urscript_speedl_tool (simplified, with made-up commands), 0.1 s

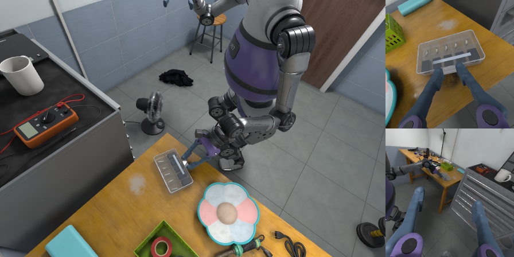R -27 402 983, -2 29 -96, -100 1 2, 100. L 47 694 362, -68 63 -38, -49 0 87, 27. Camera 726, 7 80 60, 100 -9 0

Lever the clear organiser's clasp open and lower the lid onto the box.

right: speedl(in_tool([0.000, 0.000, 0.000, 0.00, 0.00, 0.00]), a=5)
right: rq_move(0)
left: speedl(in_tool([-0.004, 0.000, 0.004, 0.00, 0.00, 0.00]), a=5)
left: rq_move(147)
